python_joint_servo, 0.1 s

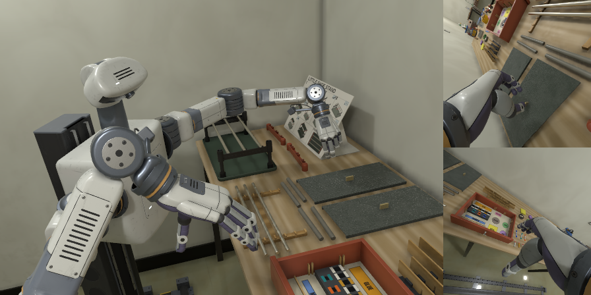R joints 81 72 -26 119 -85 103 -152, 412 -326 1183, 5 3 -100, 95 29 6, 96, tips 15 -12 123, 21 106 124, 4 106 125, -13 107 122, -28 104 102. L joints 91 67 -90 64 120 -75 -90, 590 494 938, 22 15 -96, -21 97 10, 24, tips 15 -27 124, 24 -66 125, 6 -66 125, -10 -40 66, -21 -39 60. Torso joints 629. Base. Camera 589 -771 1572, -28 86 -42, 96 26 -11
right.servo_j([1.409, 1.263, -0.462, 2.077, -1.476, 1.801, -2.645])
right.gripper.move(0.096)
right.move_thumb(0.015, -0.012, 0.123)
right.move_index(0.021, 0.106, 0.124)
right.move_middle(0.004, 0.106, 0.125)
right.move_ring(-0.013, 0.107, 0.122)
right.move_little(-0.028, 0.104, 0.102)
left.servo_j([1.590, 1.171, -1.564, 1.110, 2.088, -1.315, -1.572])
left.gripper.move(0.024)
left.move_thumb(0.015, -0.027, 0.124)
left.move_index(0.024, -0.066, 0.125)
left.move_middle(0.006, -0.066, 0.125)
left.move_ring(-0.010, -0.040, 0.066)
left.move_little(-0.021, -0.039, 0.060)
torso.move(0.629)
base.move(0.000, 0.000, 0.000)

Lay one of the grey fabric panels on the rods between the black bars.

right.servo_j([1.428, 1.242, -0.469, 2.083, -1.482, 1.819, -2.627])
left.servo_j([1.584, 1.173, -1.562, 1.097, 2.097, -1.317, -1.588])
left.move_thumb(0.015, -0.028, 0.124)
left.move_middle(0.006, -0.067, 0.125)
base.move(0.015, -0.028, -0.041)
